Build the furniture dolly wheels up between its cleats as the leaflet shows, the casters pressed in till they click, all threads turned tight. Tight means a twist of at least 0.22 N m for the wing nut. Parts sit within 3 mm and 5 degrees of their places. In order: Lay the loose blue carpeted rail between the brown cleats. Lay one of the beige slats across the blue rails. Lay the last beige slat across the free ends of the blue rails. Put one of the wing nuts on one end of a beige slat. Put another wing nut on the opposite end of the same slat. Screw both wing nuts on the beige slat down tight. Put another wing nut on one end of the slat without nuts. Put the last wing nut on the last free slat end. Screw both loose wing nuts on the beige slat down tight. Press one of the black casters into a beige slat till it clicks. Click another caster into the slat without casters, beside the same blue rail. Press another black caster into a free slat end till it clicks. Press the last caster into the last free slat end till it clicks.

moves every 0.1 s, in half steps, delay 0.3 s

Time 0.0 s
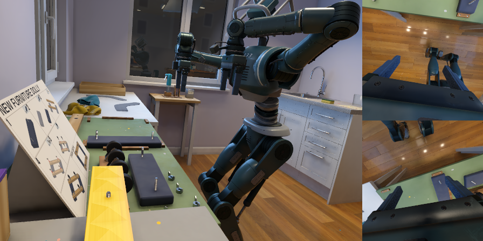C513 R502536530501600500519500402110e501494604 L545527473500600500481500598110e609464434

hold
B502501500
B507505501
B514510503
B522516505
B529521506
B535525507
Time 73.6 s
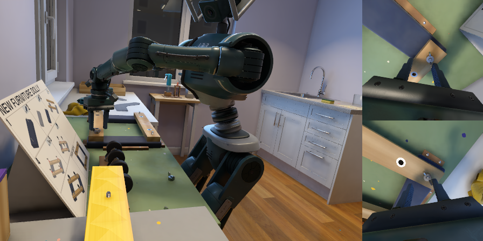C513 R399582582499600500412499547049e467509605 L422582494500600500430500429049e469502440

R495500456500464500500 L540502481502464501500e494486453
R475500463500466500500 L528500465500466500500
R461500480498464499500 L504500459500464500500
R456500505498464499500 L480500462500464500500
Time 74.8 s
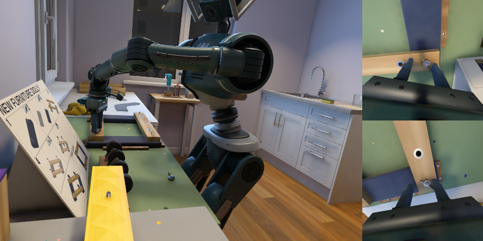C513 R395582581500600500404500472049e464510603 L422582490500600500500500400049e469503437

R494506499502484501500 L501506494500484500500
R486512497502468501487 L502512488500468500487
R487512495500462500500 L502512488500462500500
R491508495500466500500 L502508492500464500500
R497504498500478500500 L502502497500478500500
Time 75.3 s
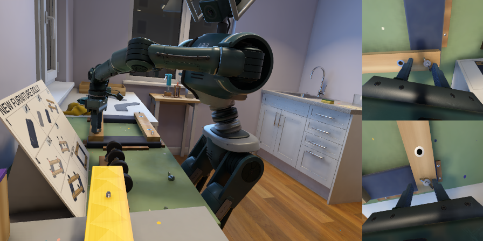C513 R394582582500600500406500466049e464510603 L421582490500600500506500400049e469503437

L501500498
hold
R500500500500502500476 L500500500500500500476
L500500500
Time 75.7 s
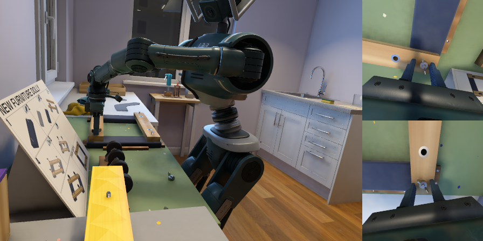C513 R392584581500600500416500446036e462511601 L422584488500600500528500404036e469503435

R500500500500500500500
hold
hold
hold
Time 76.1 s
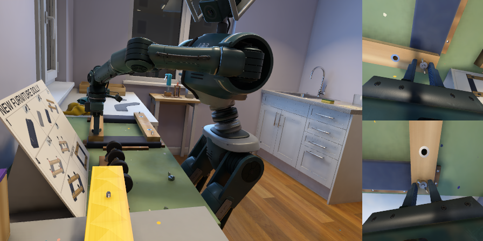C513 R392584581500600500417500445023e462512601 L422584488500600500530500404025e469503435

R500500500500500500494 L498500499502500501494
R496500491 L496500491
R493500484 L490500485
R488500498 L486500497
R486500513498500499508 L483500511499500502508
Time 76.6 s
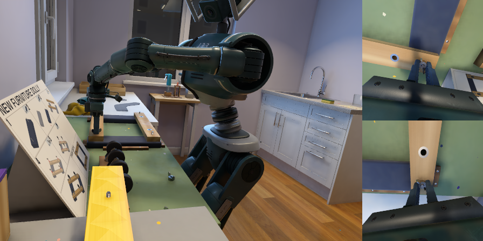C513 R392584581500600500417500445017e462512601 L422584487500600500530500405017e469503435

R489500508 L485500506498500503500
R493500496501504503500 L491500495500502504500
R492500493502520505500 L491500491500518504500
R494500494501540503500 L493500492499538502500
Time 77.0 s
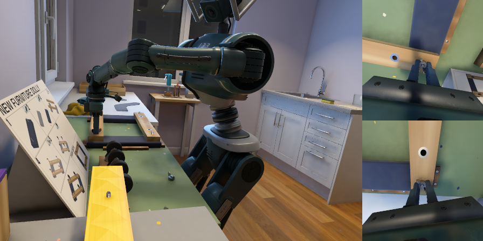C513 R392584580501600500417501445017e461512600 L422584488502600500529500404017e469504436

R494500494499564502500 L493500492499562502500
R494500494499584502500e500496500 L493500492499580502500
R492500493501592503500e498494499 L493500492499588502500
R491500495501594503500e497496498 L494500490497588501500
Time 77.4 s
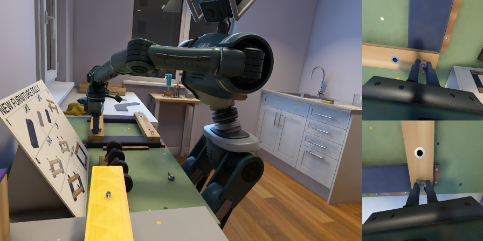C513 R392584581501600501409501458017e461512600 L422584488501600501516500401017e469504435

R490500494500594504500 L494500490497590501500
R490500494500592504500 L494500490497588501500
R489498496500572504500 L493500487497568501500
R491498500499550502500 L492500489497548501500
